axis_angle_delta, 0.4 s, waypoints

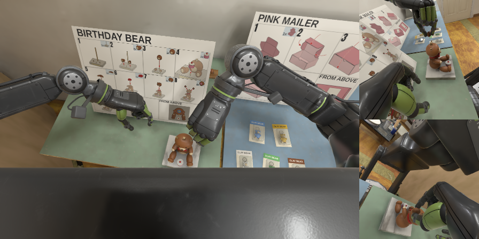R 235 -58 151, -3 23 -97, -90 41 13, 2, tips 16 35 124, 16 59 125, 7 45 64, -10 42 57, -22 41 51. L 291 128 99, -32 -15 -94, -24 97 -7, 28, tips 15 -17 124, 15 -77 125, 6 -44 75, -10 -40 66, -21 -39 60. Base. Head 0 66. Camera 82 1 613, 41 0 -91, 0 -100 0

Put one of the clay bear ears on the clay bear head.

right position: -0.6 1.1 -0.8; rotation: 0.26 0.05 0.96 3.1; gripper: 0.0; thumb: 0.0 0.4 -0.1; index: 0.0 -0.4 -0.1; middle: 0.0 0.0 -0.1; ring: 0.0 0.0 -0.1; little: 0.1 0.0 0.0
left position: 0.0 0.0 0.0; gripper: 2.8; thumb: 0.0 0.0 0.0; index: 0.0 0.0 0.0; middle: 0.0 -0.1 0.0; ring: 0.0 0.0 0.0; little: 0.0 0.0 0.1
base: 0.0 0.0 0.0
